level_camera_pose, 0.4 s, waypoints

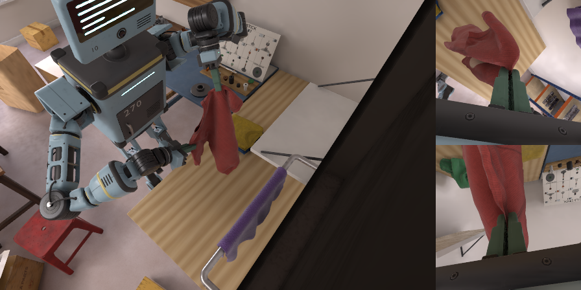R -130 765 544, 65 45 62, -71 6 70, 2. L -19 541 626, 18 88 -44, -10 -43 -90, 3. Base. Camera 1854, -3 81 58, 100 4 0
R467691386565545562429506570002 L495635407518588456490457410003 B500500500

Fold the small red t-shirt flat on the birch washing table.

R460681375565560546434515574000 L495635406520587455514452413001
